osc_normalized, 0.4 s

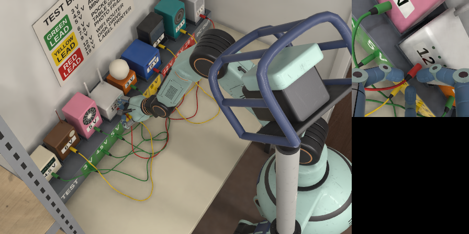R 599 100 110, 73 10 -67, 34 -91 24, 22, tips 0 -19 133, 16 10 133, -16 10 133. Base. Camera -158 716 1541, 34 -41 -84, -83 -55 -7

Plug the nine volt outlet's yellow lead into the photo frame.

[0.004, 0.012, -0.015, 0.005, -0.034, -0.013, 0.71, 0.000, 0.019, 0.000, -0.011, -0.010, -0.001, 0.013, -0.010, -0.001, 0.000, 0.000, 0.000]
